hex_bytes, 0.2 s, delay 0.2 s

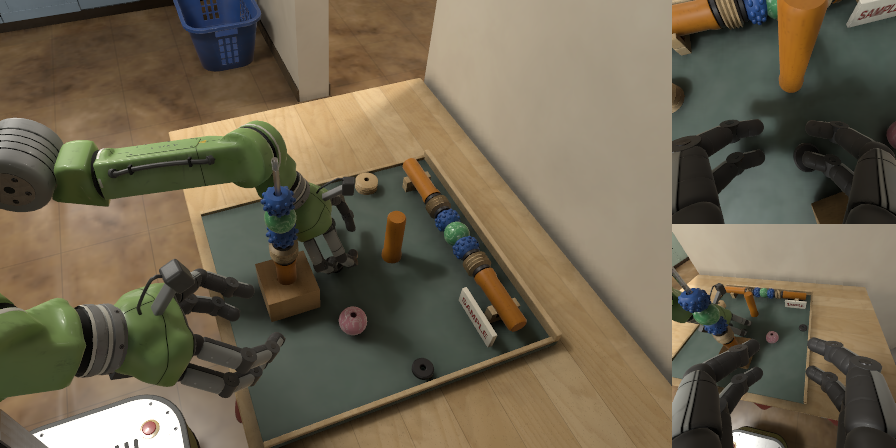R -88 503 284, 68 60 42, 52 0 -85, 53, tips 18 -34 146, 18 34 147, -18 34 147, -18 -34 147. L 23 703 551, 53 85 2, 3 0 -100, 41, tips 18 28 131, 18 -28 130, -18 -28 131, -18 28 130. Base. Camera 731, 1 76 65, 100 -1 0

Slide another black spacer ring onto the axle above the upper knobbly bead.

80080080080080080094E8008008008008008008008008008008008008587E683B800800800ADF800800800800800800800800800800800800800800800
